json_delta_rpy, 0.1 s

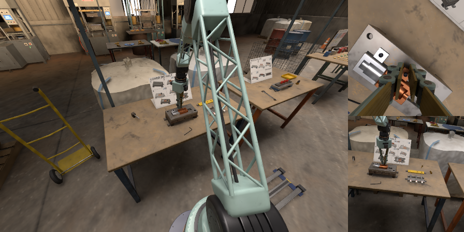R 827 -246 114, 0 0 -100, 52 -85 0, 14. Base. Camera 56 174 775, 67 -32 -67, -43 -90 0

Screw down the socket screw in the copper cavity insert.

{"arm": {"position": {"x": 0.1, "y": -0.2, "z": 0.4}, "rotation": {"roll": 0.0, "pitch": 0.0, "yaw": 0.2}, "grip": 0.00}}
